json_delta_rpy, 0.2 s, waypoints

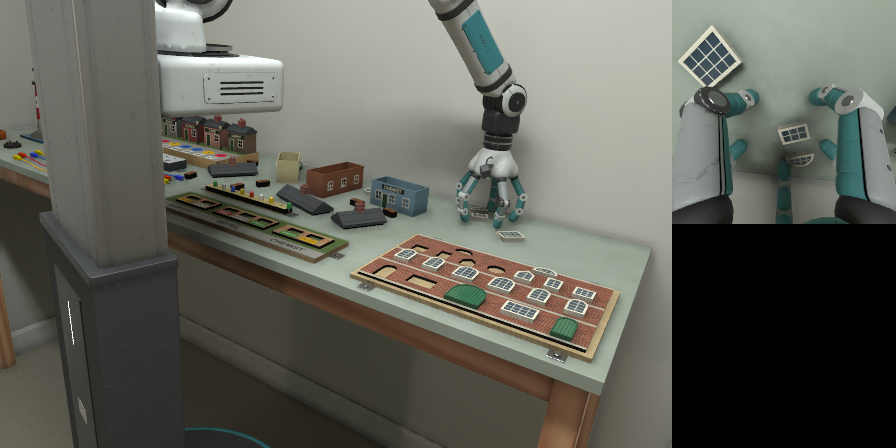R 675 -172 871, 0 0 -100, 49 87 0, 100, tips 0 -58 147, 55 -18 147, 34 47 147, -34 47 146, -56 -18 147. Base. Camera -316 -819 1244, 61 71 -35, 77 -63 6

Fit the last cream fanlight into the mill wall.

{"arm": {"position": {"x": -8.2, "y": 9.9, "z": 0.0}, "rotation": {"roll": 0.1, "pitch": 0.1, "yaw": 0.0}, "thumb": {"thumb_x": 0.0, "thumb_y": -0.3, "thumb_z": 0.0}, "index": {"index_x": 1.1, "index_y": 0.0, "index_z": 0.0}, "middle": {"middle_x": 0.1, "middle_y": 0.3, "middle_z": 0.0}, "ring": {"ring_x": -0.1, "ring_y": 0.3, "ring_z": 0.0}, "little": {"little_x": 0.1, "little_y": -0.1, "little_z": 0.0}}, "base": {"forward": 0.0, "left": -0.1, "turn_left": 0.0}}
